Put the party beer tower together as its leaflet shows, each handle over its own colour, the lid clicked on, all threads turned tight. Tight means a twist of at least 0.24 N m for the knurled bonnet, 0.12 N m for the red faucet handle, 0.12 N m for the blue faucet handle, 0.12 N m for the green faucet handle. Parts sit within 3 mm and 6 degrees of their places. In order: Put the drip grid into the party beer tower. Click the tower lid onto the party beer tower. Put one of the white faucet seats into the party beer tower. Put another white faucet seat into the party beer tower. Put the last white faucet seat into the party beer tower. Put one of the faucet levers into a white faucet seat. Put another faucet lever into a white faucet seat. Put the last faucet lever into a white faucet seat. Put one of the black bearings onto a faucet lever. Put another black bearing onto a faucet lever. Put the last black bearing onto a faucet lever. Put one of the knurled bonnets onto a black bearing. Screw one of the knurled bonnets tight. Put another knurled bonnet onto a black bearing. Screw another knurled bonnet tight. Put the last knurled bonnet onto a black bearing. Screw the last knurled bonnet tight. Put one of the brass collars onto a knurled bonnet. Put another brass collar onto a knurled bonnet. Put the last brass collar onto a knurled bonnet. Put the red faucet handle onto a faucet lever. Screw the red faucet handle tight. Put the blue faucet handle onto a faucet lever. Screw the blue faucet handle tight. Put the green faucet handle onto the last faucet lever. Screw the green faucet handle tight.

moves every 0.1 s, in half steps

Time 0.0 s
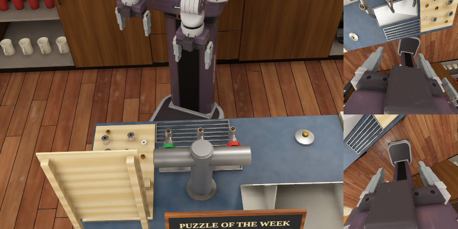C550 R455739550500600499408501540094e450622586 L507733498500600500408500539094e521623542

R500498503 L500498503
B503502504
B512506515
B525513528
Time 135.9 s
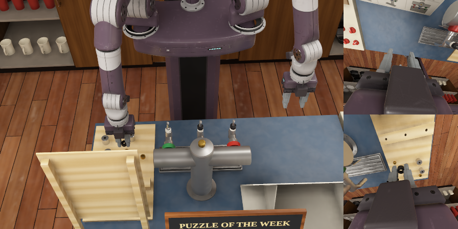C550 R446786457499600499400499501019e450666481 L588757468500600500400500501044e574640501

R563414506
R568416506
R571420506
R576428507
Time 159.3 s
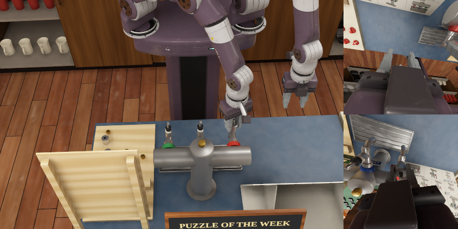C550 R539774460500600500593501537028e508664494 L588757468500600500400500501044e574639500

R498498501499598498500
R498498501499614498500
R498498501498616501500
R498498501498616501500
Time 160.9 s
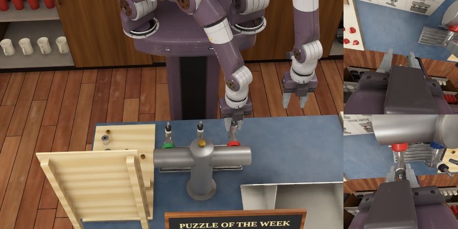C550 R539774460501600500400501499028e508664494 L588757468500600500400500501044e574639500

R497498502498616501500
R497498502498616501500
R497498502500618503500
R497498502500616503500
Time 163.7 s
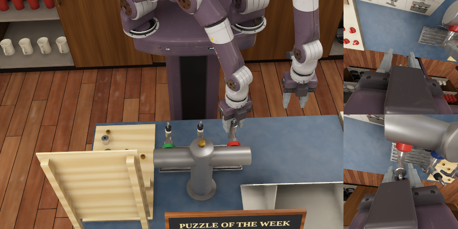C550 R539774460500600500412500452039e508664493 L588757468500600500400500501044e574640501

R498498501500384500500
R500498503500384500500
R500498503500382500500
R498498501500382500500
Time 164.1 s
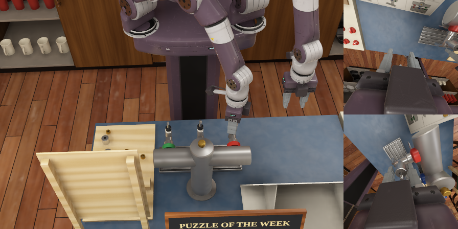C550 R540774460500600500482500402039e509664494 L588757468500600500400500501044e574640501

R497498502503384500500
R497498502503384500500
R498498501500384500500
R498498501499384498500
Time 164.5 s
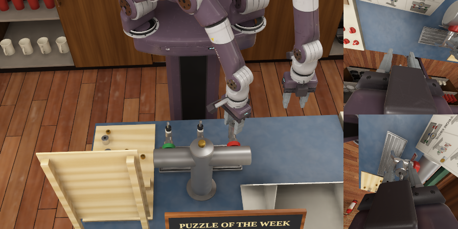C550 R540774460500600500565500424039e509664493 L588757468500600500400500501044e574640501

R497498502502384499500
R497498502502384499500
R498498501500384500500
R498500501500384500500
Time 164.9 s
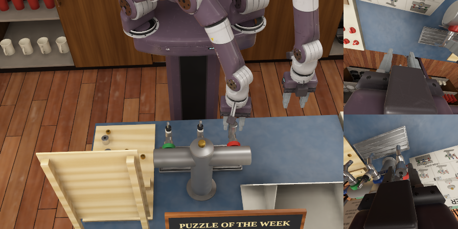C550 R539774460500600500600500501039e509664493 L588757468500600500400500501044e574640501

R497500502500390500500
R497498502500430500500
R498498501500474500461
R498498501
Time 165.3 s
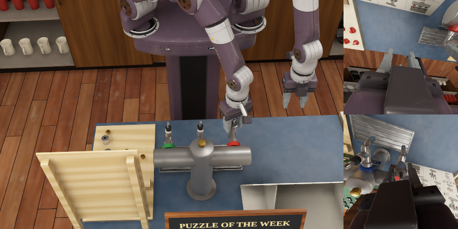C550 R539774460499600500590501543028e509664493 L588757468500600500400500501044e574640501

hold
hold
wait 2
R497498502500550500500
R497498502499598498500
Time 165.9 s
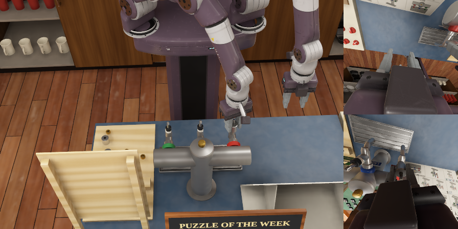C550 R539774460500600500596500528028e509664493 L588757468500600500400500501044e574640501

R497498502499614498500
R497498502498616501500
R498498501498618501500
R498498501498616501500
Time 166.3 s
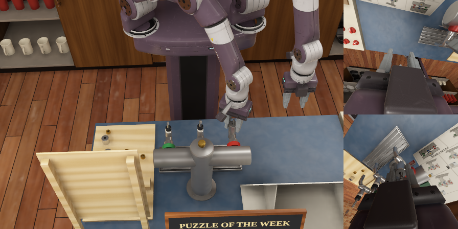C550 R539774460500600500583500444028e508664493 L588757468500600500400500501044e574640501

R498498501498616501500
R498498501498618501500
R498498501498616501500
R498498501498616501500
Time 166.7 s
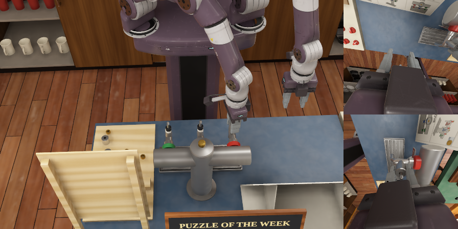C550 R539774460500600500509500400028e508664493 L588757468500600500400500501044e574640501

R498498501498616501500
R497498500498616501500
R497498500498616501500
R497498500498616501500
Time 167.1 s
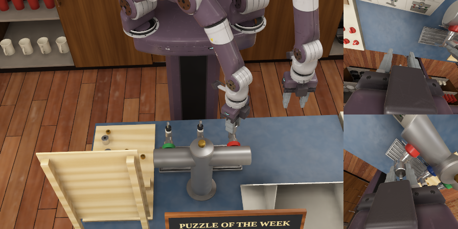C550 R539774460501600501429501430028e508664493 L588757468500600500400500501044e574640501

R497498500497616502500
R497498500497618502500
R497498500498616501500
R496498501498616501500
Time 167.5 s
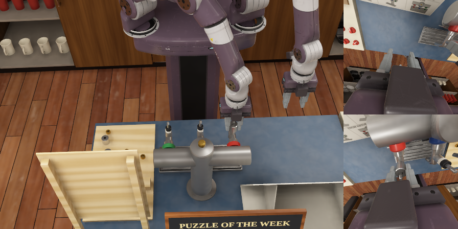C550 R539774460501600500401501510028e508664493 L588757468500600500400500501044e574640501

R496498501497616502500
R496498501498616504500
R496498501500618503500
R496498501498616501500
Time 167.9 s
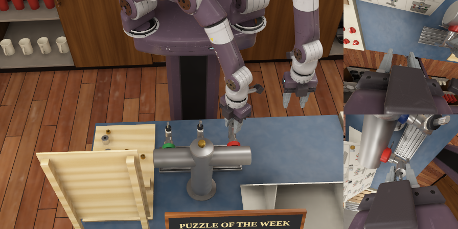C550 R540774460501600500445500584028e508664493 L588757468500600500400500501044e574640501

R496498501498616501500
R497498502498616501500
R497498502498618501500
R497498502500610503500
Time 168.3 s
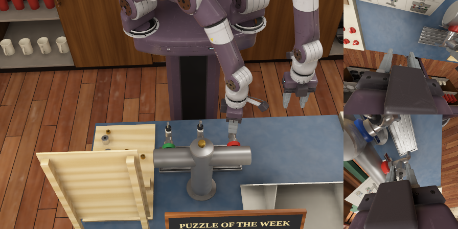C550 R540774460501600500530500595028e508664494 L588757468500600500400500501044e574640501

R497498502500568503500
R497498502498524501511
hold
hold
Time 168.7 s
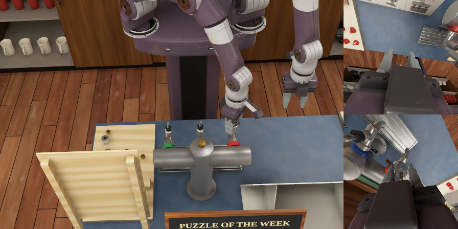C550 R539774460500600500558500582039e508664494 L588757468500600500400500501044e574640501

R497498502500500500500
R498498501500494500500
R498498501500454500500
R498498501500412500500
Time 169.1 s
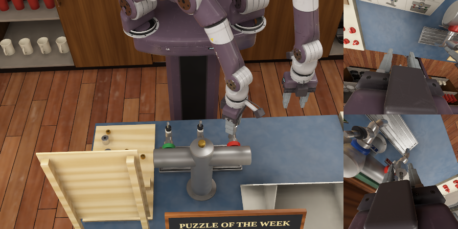C550 R539774460500600500545500589039e508664494 L588757468500600500400500501044e574640501

R497498502500394500500
R497498502500390500500
R498498501503388500500
R498498501503390500500
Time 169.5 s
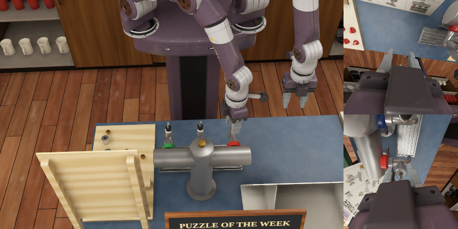C550 R539774460500600500465500594039e508665494 L588757468500600500400500501044e574640501

R497498502502390499500
R497498502502390499500
R498498501500390500500
R498498501500390500500
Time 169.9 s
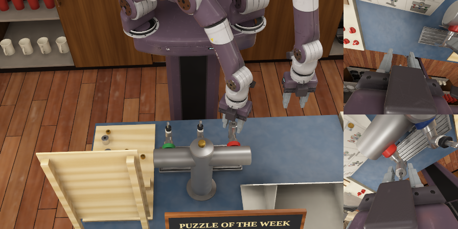C550 R539774460500600500407500537039e508665494 L588757468500600500400500501044e574640501

R498498504502390499500
R497500502502390499500
R498500501500390500500
R498498501500390500500
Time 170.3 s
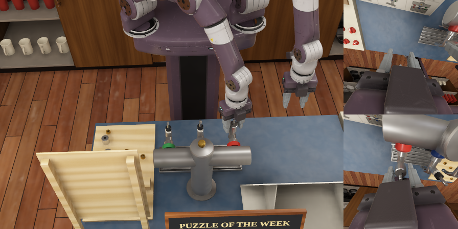C550 R539775460500600500410500456039e508665494 L588757468500600500400500501044e574640501

R497498502500392500500
R497498502501390502500
R498498501501390502500
R498498501502390499500
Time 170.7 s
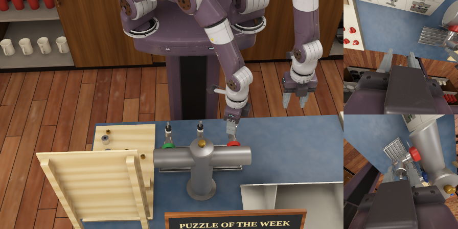C550 R539774460500600500472500404039e508665494 L588757468500600500400500501044e574640501

R498498501502390499500
R497498502500398500500
R498498504500436500500
R500498503500476500461
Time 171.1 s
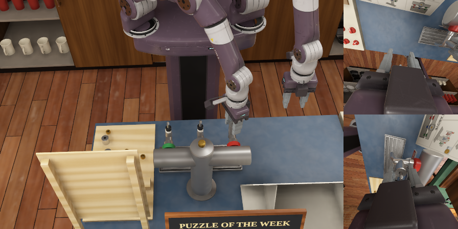C550 R539774460500600500540500408039e508665494 L588757468500600500400500501044e574640501

hold
hold
hold
hold
hold
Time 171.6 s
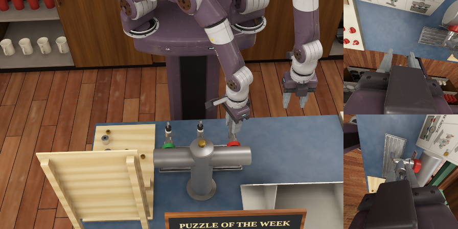C550 R539774460500600500542500409028e508665494 L588757468500600500400500501044e574640501

R498498501499544498500
R498498501499586498500
R498498501498600501500
R498498501498602501500
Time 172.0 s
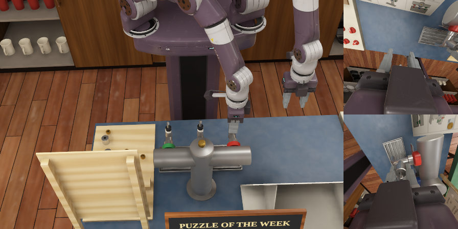C550 R539774460500600500482500402028e508665494 L588757468500600500400500501044e574640501

R498498501497602500500
R498498501497602500500
R497498500498602501500
R497498500498604501500
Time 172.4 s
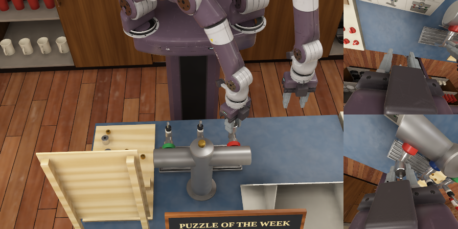C550 R539774460500600501418501442028e508665493 L588757468500600500400500501044e574640501

R497498500497604502500
R497498500497602502500
R497498500497602502500
R497498500497602502500
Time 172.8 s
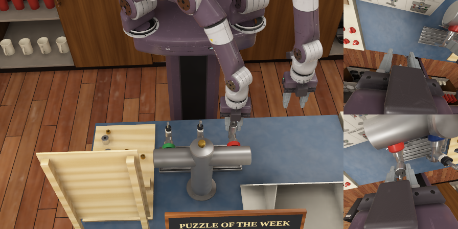C550 R539775460501600500401501517028e508665493 L588757468500600500400500501044e574640501

R497498500497602502500
R497498500498600501500
R497498500498586501500
R496498501498568501500
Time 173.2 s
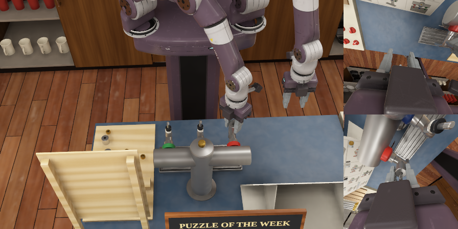C550 R540775460501600500435500576028e508665494 L588757468500600500400500501044e574640501

R496498501500550503500
R496498501500534503500
R496498501498518501500
hold
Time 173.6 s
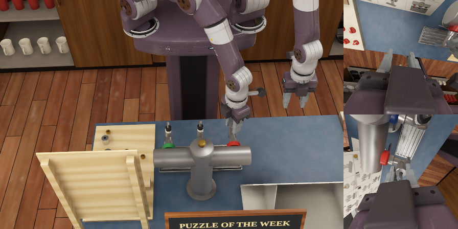C550 R540775460501600500451500587028e508665494 L588757468500600500400500501044e574640501

hold
R496498501498516501500
R496498501498528501500
R496498501500522500500
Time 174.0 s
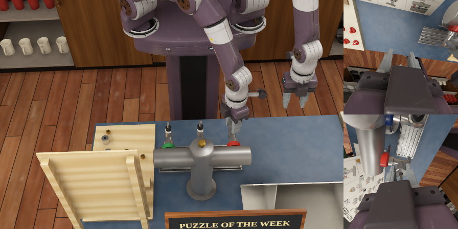C550 R539775460501600499462501592029e508665494 L588757468500600500400500501044e574640501

R498498501
hold
hold
R498498501501502502514
hold
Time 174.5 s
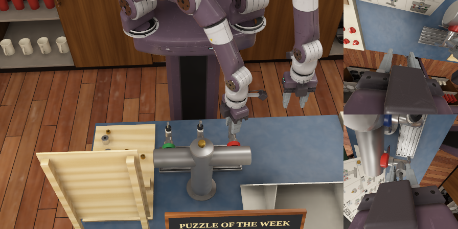C550 R539775460500600500464500593037e508665494 L588757468500600500400500501044e574640501

hold
hold
hold
hold
R498476501
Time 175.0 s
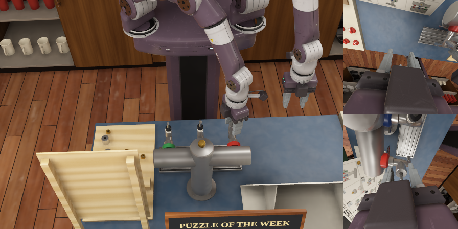C550 R539775460500600500464500593043e508665493 L588757468500600500400500501044e574640501

R497450502
R482428506500498500500
R461422508500494500500
R430444511500484500500
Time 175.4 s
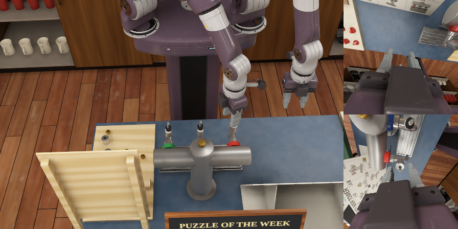C550 R536761460500600500462500593043e503654497 L588757468500600500400500501044e574640501

R404474517500478500500
R392490518501476502500
R389496518501476502500
R389500518501476502500e446470499 Le498500501
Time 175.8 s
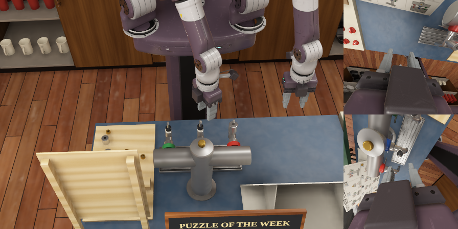C550 R514757463501600499447501585043e490646500 L588757468500600500400500501044e574640501

R388500519501474502500
R388500519501474502500
R388500519501476502500
R388500519501476502500
